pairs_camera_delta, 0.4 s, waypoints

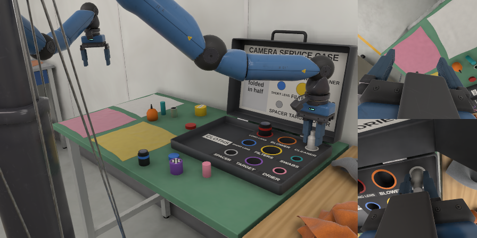R 414 64 998, 6 93 36, 66 23 -71, 27. L -373 -256 1467, 6 93 36, 99 -2 -10, 94. Base. Camera 498, -6 -93 -36

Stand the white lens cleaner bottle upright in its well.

R: position x=+0 y=+9 z=+3 grip=-27 | L: position x=+0 y=+0 z=+0 | base forward=+0 left=+0 turn_left=+0.0
